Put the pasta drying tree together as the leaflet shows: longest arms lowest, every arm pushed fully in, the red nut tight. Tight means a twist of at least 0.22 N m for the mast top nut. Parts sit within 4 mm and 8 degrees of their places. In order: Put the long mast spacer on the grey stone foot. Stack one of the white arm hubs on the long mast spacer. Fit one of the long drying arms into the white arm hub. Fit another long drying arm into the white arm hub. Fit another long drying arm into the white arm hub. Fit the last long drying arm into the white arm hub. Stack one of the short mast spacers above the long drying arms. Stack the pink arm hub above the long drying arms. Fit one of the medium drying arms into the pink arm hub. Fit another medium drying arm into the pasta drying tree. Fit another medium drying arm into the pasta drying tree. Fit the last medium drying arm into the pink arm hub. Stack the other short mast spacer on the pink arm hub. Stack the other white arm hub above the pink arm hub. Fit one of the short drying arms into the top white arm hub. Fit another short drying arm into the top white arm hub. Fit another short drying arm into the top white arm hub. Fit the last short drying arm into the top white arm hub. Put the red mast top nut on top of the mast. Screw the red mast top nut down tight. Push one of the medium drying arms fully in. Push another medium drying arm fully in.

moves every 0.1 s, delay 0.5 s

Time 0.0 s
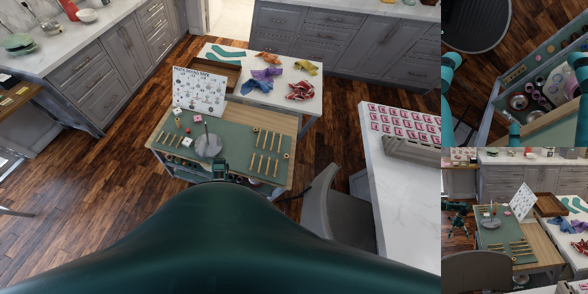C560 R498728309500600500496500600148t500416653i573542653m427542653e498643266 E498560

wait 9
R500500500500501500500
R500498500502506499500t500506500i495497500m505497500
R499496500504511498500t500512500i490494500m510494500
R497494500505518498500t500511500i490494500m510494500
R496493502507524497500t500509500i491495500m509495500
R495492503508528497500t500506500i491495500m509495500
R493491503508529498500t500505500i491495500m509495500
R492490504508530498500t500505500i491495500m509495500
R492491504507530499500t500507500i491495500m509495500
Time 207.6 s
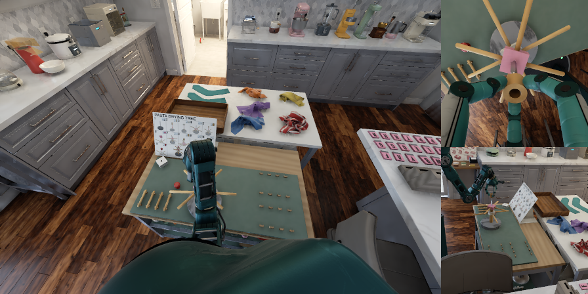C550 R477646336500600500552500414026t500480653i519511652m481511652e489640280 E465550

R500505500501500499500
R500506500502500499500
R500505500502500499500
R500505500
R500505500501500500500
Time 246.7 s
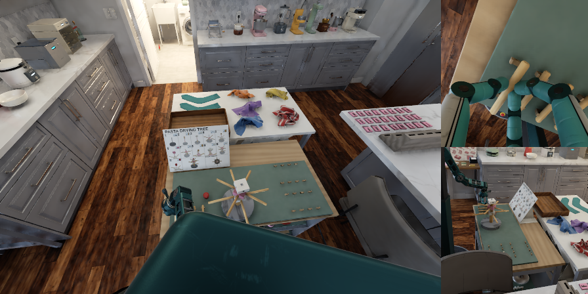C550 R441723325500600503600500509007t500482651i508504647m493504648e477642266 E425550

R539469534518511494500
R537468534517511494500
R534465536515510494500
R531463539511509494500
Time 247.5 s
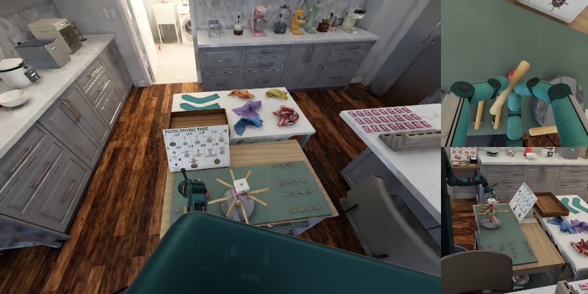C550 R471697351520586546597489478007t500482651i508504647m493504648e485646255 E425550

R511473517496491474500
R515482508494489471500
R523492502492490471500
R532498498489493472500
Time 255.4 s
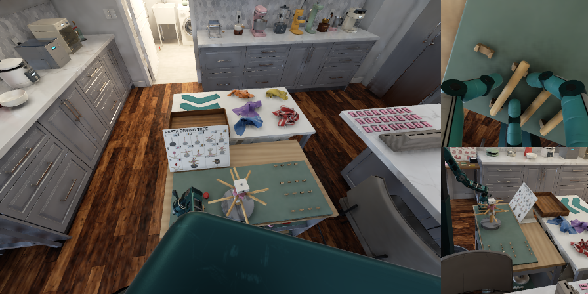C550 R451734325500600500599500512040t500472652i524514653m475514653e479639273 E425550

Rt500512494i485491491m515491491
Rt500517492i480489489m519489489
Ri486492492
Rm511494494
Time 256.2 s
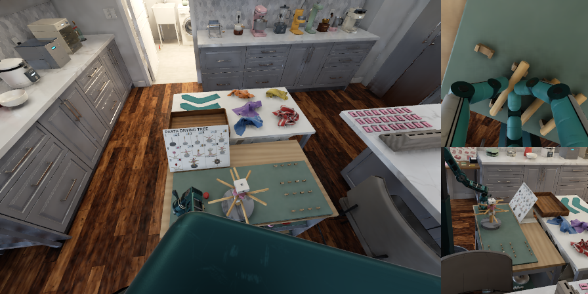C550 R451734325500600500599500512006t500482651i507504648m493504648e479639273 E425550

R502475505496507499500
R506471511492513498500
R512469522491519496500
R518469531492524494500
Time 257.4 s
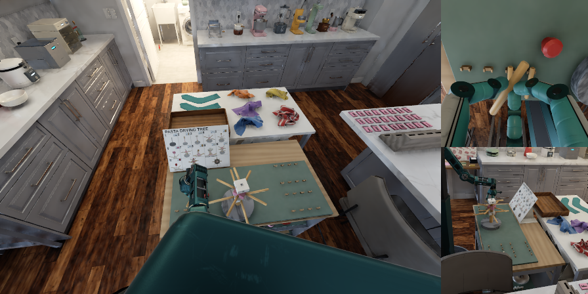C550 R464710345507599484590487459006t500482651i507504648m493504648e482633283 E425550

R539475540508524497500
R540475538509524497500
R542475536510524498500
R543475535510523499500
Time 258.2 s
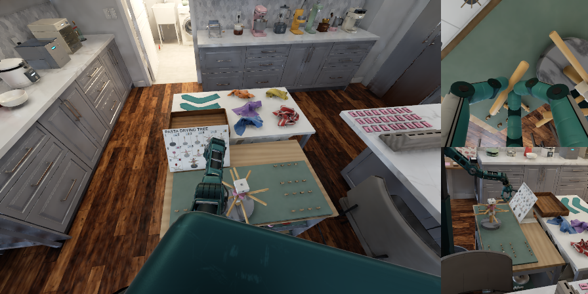C550 R495689379508600495539492408006t500482651i507504648m493504648e492616301 E425550

R553486494498507497500
R546494477490495492500
R535502464483487490500
R527504458479485490500
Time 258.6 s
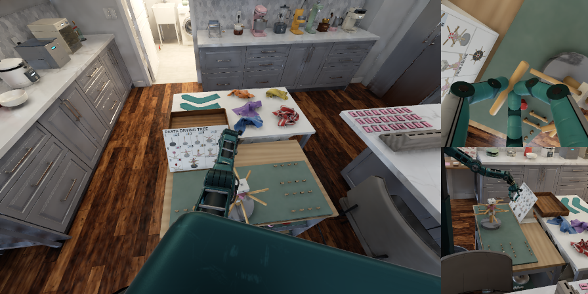C550 R515679391506600507508506401006t500482651i507504648m493504648e501608306 E425550

R523504452477487493500
R522502448477491496500
R519500448479495500500
R516499451482498503500
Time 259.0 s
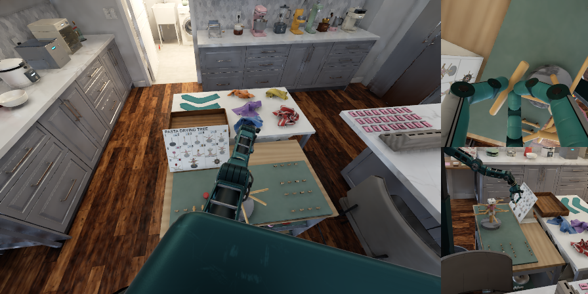C550 R535675384514599496509495401006t500482651i507504648m493504648e509604307 E425550

R511497460486500505500
R507498468489501505500
R504498477492502505500
R503498483495502504500
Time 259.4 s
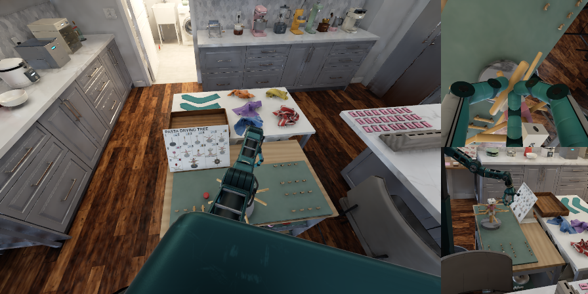C550 R544676362523592469522464409006t500482651i507504648m493504648e512608303 E425550

R501499491497501502500
R500500496
hold
hold
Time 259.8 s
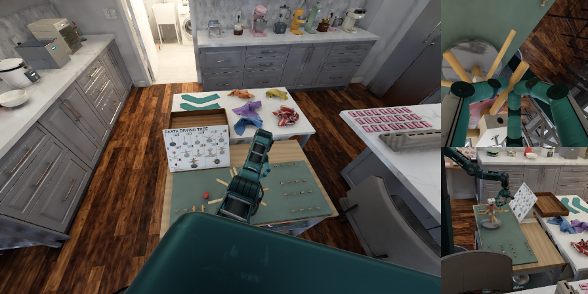C550 R548675348516588455524452416006t500482651i507504648m493504648e516611300 E425550

hold
R498499499500501500500
R497499497500502501500
R496500496500502501500
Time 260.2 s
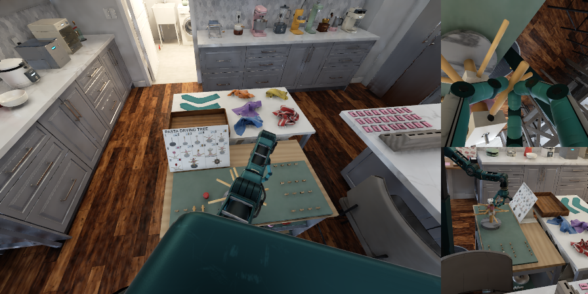C550 R548675346514587452525450417006t500482651i507504648m493504648e517611299 E425550

R496500496500502500500
R496500498
R497500499499501500500
R497499499
R496499499
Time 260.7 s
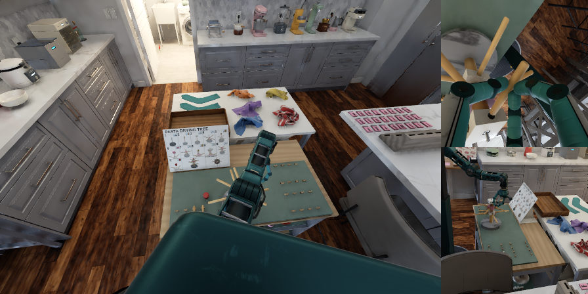C550 R547675345513587452523450416006t500482651i507504648m493504648e516612298 E425550

R495500499
R495500499
R494500499500499500500
R494500499500498500500
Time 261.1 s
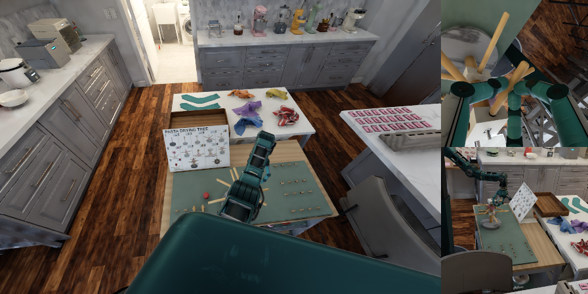C550 R546675344512586451522450416006t500482651i507504648m493504648e515613298 E425550

R494501500500497501500
R495501500500498503500
R495502499499499503500
R496501499499499502500
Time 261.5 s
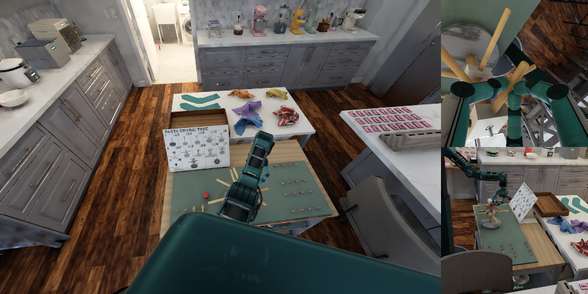C550 R544675344512586451522450416006t500482651i507504648m493504648e514615297 E425550

hold
R498500500500500501500
hold
hold
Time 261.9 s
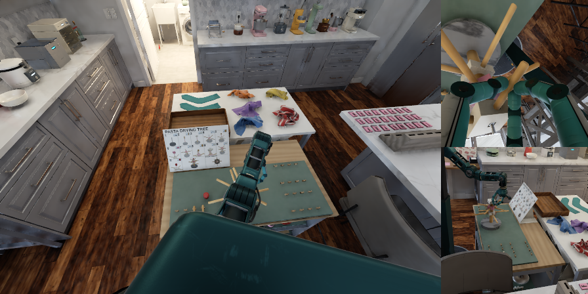C550 R541675344511587451526450417006t500482651i507504648m493504648e513616297 E425550

Rt500515493
R499501500t500511496i495497497m505497497
Rt500502499i505503502m495503502
R500501501t500497500i512507504m488507504
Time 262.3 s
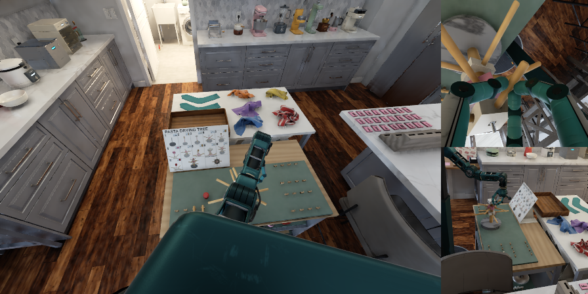C550 R540675344511586451527450418006t500482651i507504648m494504648e513615297 E425550

R501500501t500496501i513507505m487508505
R502498503t500495501i512507504m487507504
R502490507t500498501i505503502m494504502
R501482512501500501500i501501500m499501500
R499476520504502504500
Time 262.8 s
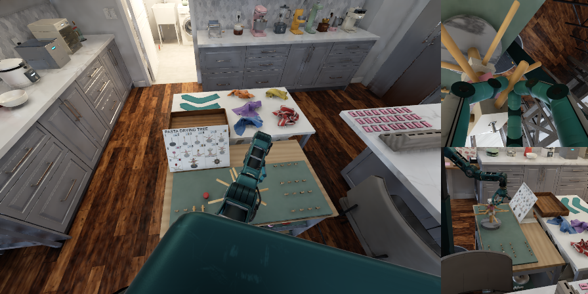C550 R541676344510587451527450418007t500482652i507504648m493504648e513615297 E425550

R496477527508504509500
R491483535513506514500i499499500
R484491541518507517500m501499500
R477499544521508517500
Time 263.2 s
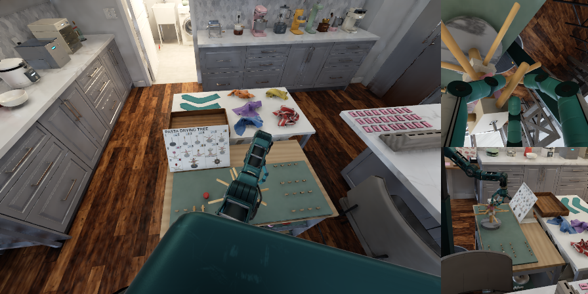C550 R541673346510587451527450418031t500477653i521512653m479512653e515611299 E425550

R471508543521508514500
R463520538518504509500
R456531531514499503500
R451539520511496498500
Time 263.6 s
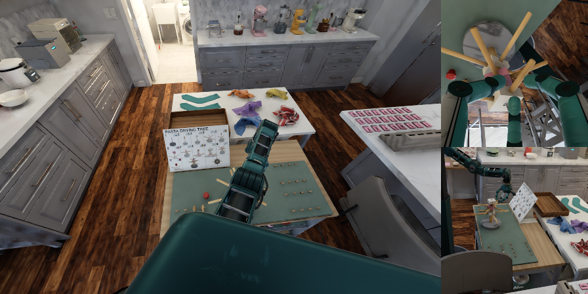C550 R538665358495593463528466410029t500478653i520511653m480512653e519600304 E425550

R450543510508495496500
R449546498503494495500
R450544490499493493500
R454540484496491488500
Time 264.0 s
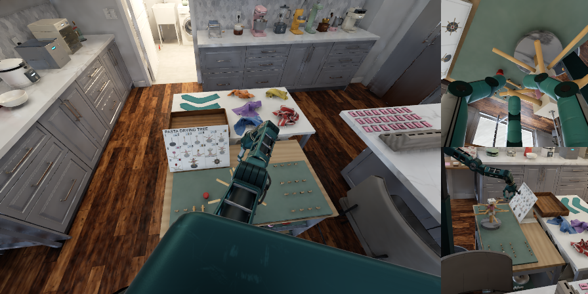C550 R525670376476597489525495403028t500478653i519511653m481511653e516600306 E425550

R458535481495488482500
R462528481496485477500
R464523481497484475500
R465518481498483475500
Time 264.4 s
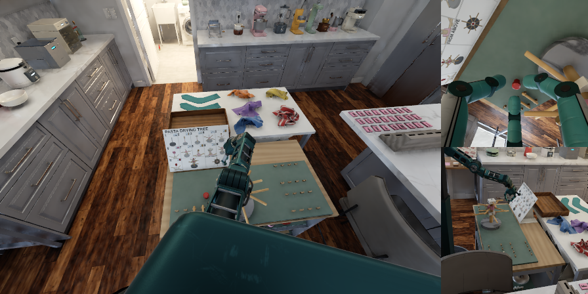C550 R505687379483598494532500405028t500478653i519511653m481511653e503610304 E425550

R464516480500482477500
R461521473500483485500
R458527464499484492500
R462526458496482496500
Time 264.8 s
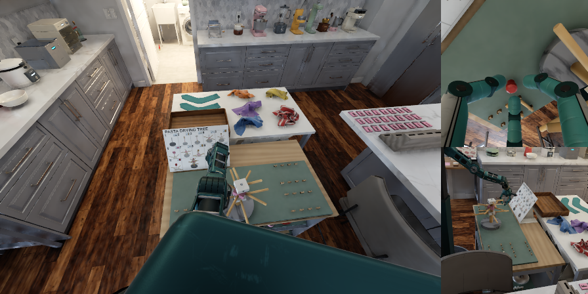C550 R489701371511599488546484413028t500478653i519511653m481511653e487617301 E425550

R469522455493479498500
R480516456489477503500
R489511458487476508500
R497506465487476512500
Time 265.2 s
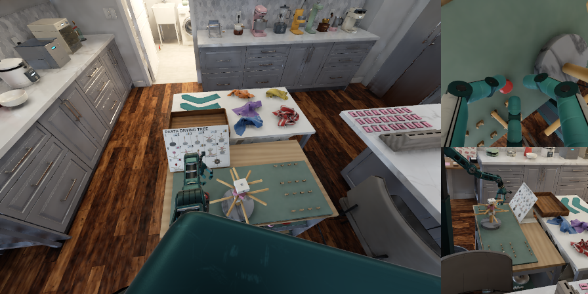C550 R474709361539592493560469426028t500478653i519511653m481511653e473626291 E425550

R502505470488476515500
R504504476491476517500
R505504479494477518500
R505505484498480518500
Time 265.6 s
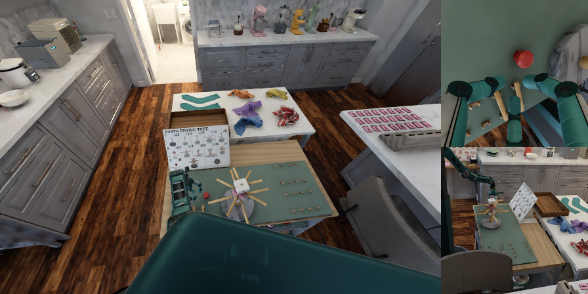C550 R463717343541591496579462451028t500478653i519511653m481511653e473636277 E425550

R505506488501483517500
R504506491503487514500
R503505495503492509500
R501503498502496505500
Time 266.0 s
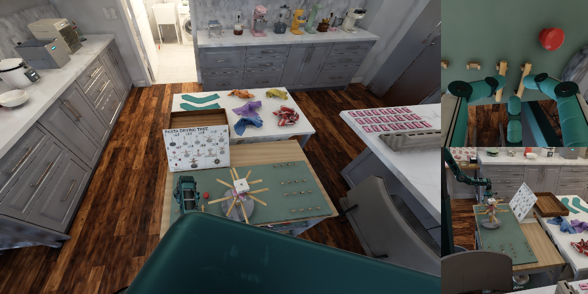C550 R462720331523597494596476487028t500478653i519511653m481511653e480641270 E425550

hold
hold
hold
R500508500499500499500t500495500i504503500m496503500
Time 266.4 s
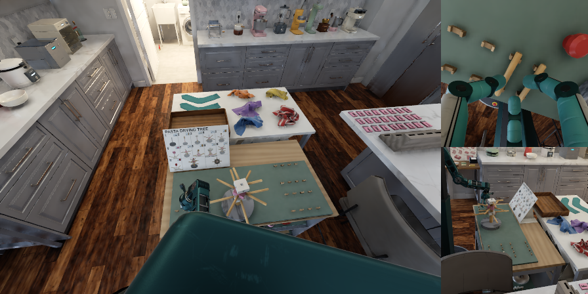C550 R463722326502600499600498509028t500478653i519511653m481511653e485643266 E425550

R501516499t500494500i505503500m495503500
R500521499
R500521500
R500518501
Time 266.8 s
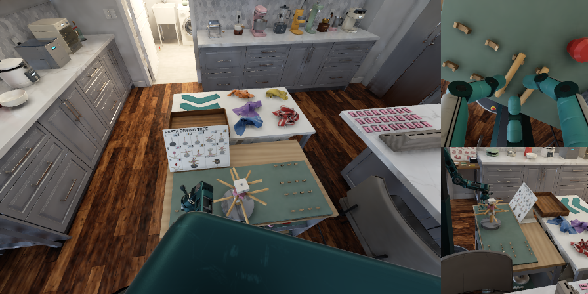C550 R463722326500600500599500511028t500478653i519511653m481511653e485643266 E425550

R500513500
R500507500
hold
hold
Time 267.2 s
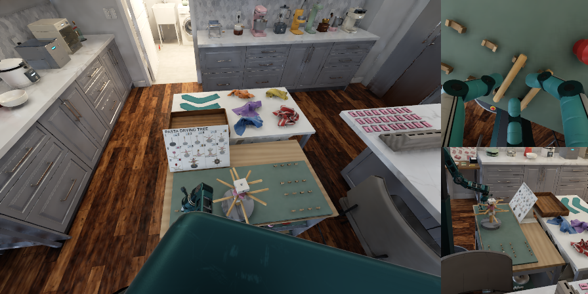C550 R463729326500600499599500511039t500472653i524514653m476514653e485641271 E425550

hold
Rt500506500i495497500m506497500
Rt500512500i490494500m510494500
Rt500506499i496498499m504498499
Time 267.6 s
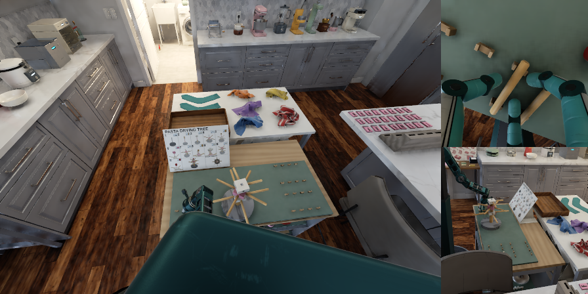C550 R463734326500600500599500511040t500472653i524514653m476514653e484639274 E425550

Rt500506498i492495497m508495497
Rt500511495i486492493m514492493
Rt500517493i480489489m520488489
Rt500515493
Rt500515493
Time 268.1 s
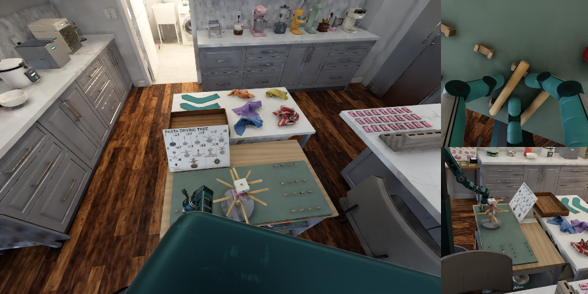C550 R463734326500600500599500511026t500479653i519511653m482511653e484639274 E425550

Ri490494494
hold
R500496500
R500488500
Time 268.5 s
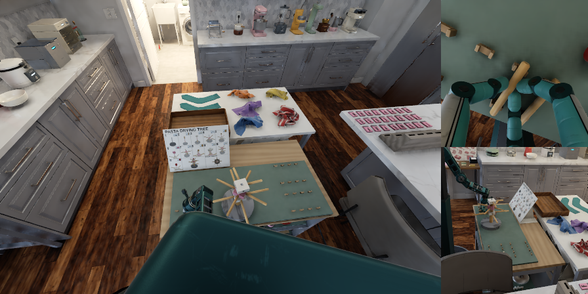C550 R464734326500600500599500511007t500482652i507504648m493504648e485639274 E425550

R500480500501496500500
R499473501504490500500
R499469503509483500500
R498468505514478499500
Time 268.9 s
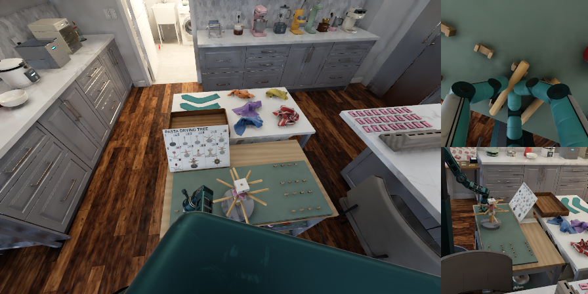C550 R463734326500600500599500511006t500482652i507504648m493504648e484639274 E425550

R497468507518475499500
R497468509520475498500
R498468509521475497500
R499467509521476496500
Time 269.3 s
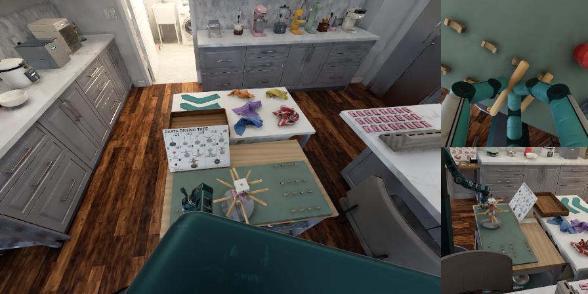C550 R463725326500600504598499521006t500482652i507504648m493504648e485643266 E425550

R501468509521477496500
R504468509522477495500
R508470507522478494500
R513471505521479492500
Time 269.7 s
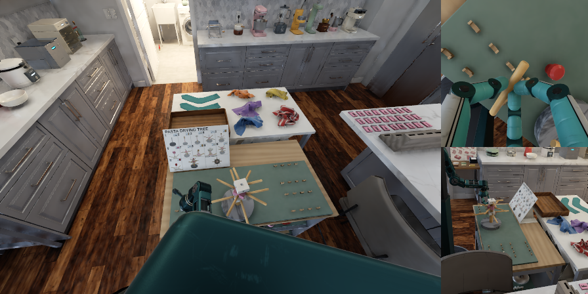C550 R462711331497596529585488551006t500482652i507504648m493504648e485646256 E425550

R520474503520480490500
R526476501519480488500
R533479498518482487500
R537481496517483486500
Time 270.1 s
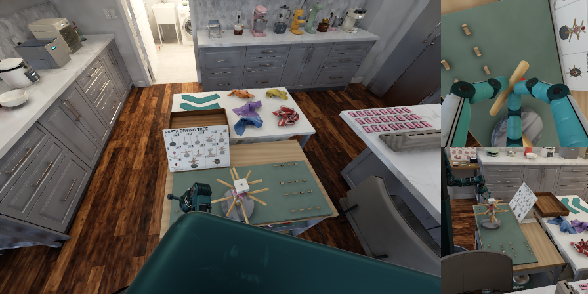C550 R463697335488583555563464569006t500482652i507504648m493504648e486647249 E425550

R541483494515484485500
R543485493514486485500
R541487493513488485500
R536489493511490486500
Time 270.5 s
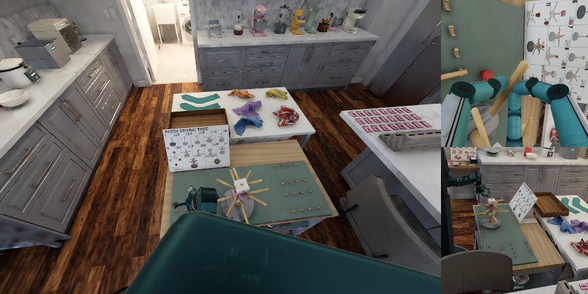C550 R472686336480567571535437569006t500482652i507504648m493504648e487648241 E425550

R529491494508492488500
R522493496506494490500
R514496498504497494500
R506498499501499497500
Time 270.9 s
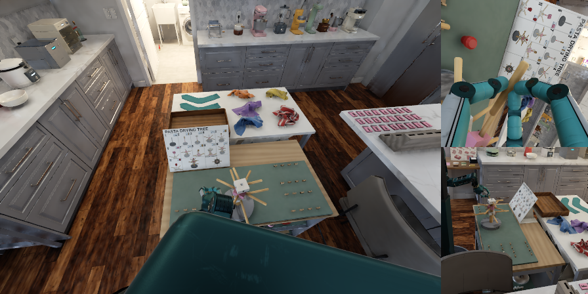C550 R489679334476555580506419558006t500482652i507504648m493504648e487649236 E425550

hold
hold
hold
R501500500
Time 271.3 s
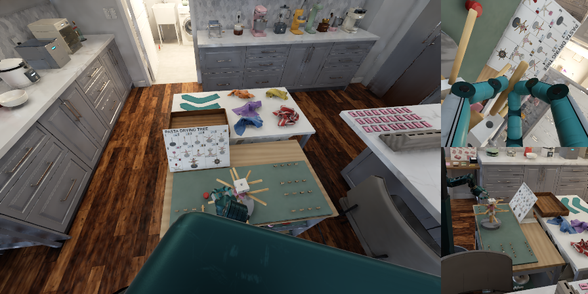C550 R499676332474550583488414549006t500482652i507504648m493504648e487649234 E425550

R503500501
R505500501500499501500
R505499502
R505500501
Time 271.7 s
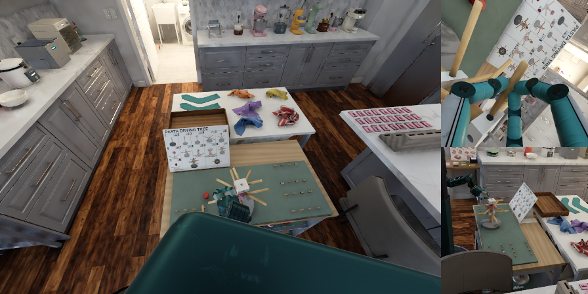C550 R501675331475550583485414548006t500482652i507504648m493504648e487649234 E425550

R504500501
R503500501
R503500501
R504500501
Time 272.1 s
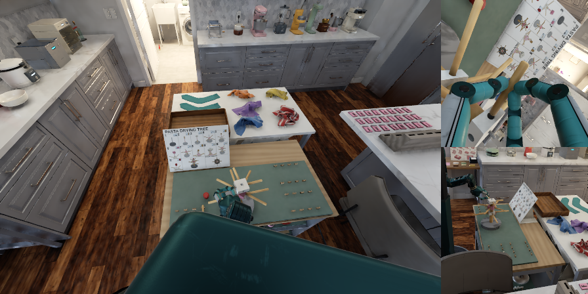C550 R502675332474550583486413548006t500482652i507504648m493504648e487649236 E425550

R505500501
R505500502
R505500502
R505500501
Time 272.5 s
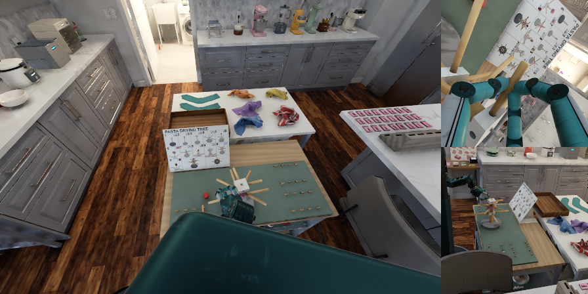C550 R504675332474550582486413548006t500482652i507504648m493504648e488649236 E425550

R505501501501500499500
R505501501501500498500
R505501501501500497500
R504501501
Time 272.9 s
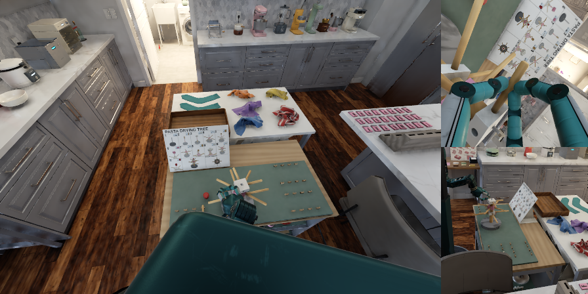C550 R506675333474550583486413548006t500482652i507504648m493504648e488649237 E425550

hold
hold
Rm510494494
R501501500t500511495i495497497m505497497
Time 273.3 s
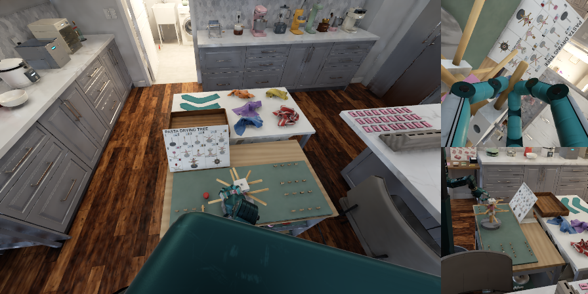C550 R508675334475550583483413547006t500482652i507504648m493504648e489649238 E425550

R500501500t500503498i505503502m495503502
R500501499t500497500i512507504m488507504
R499501498t500496501i513508505m487508505
R499499496t500495501i511506504m488507504
R500494489i504502501
R501490481499500499500t500499500m499501500
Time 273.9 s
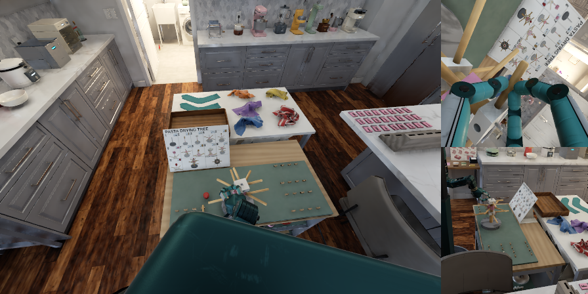C550 R508676334475550583483413547007t500482652i507504648m493504648e489649238 E425550

R499488474497497495500m501499500
R494490471494494490500
R482500474489489486500
R471513479484485484500
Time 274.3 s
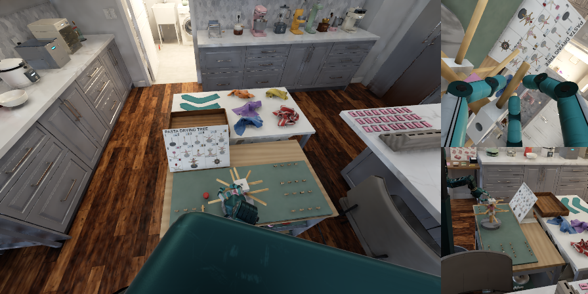C550 R508675331475550583483413547030t500477652i520512653m479512653e488649236 E425550

R465524486483482484500
R463531490483481485500
R465535494485479485500
R468537496486478485500
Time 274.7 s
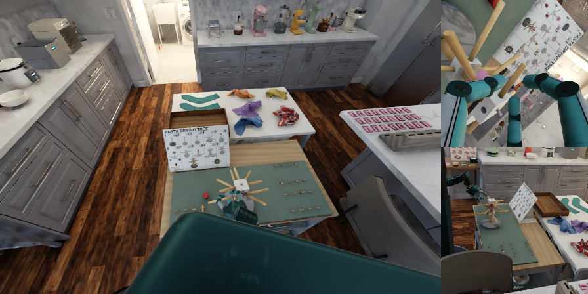C550 R505672320476560576468421552029t500477653i519511652m480512653e485649231 E425550

R472539499487477485500
R475539501488476486500
R479538504489475486500
R482537505489475486500
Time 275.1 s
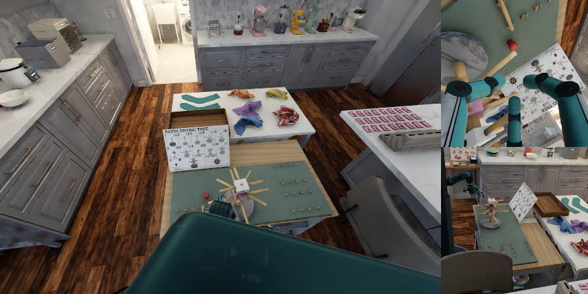C550 R490685315474581553438444556029t500477653i519511652m480511653e487649232 E425550

R485537506489474486500
R487536506490475486500
R490532505490477488500
R493527504491479489500
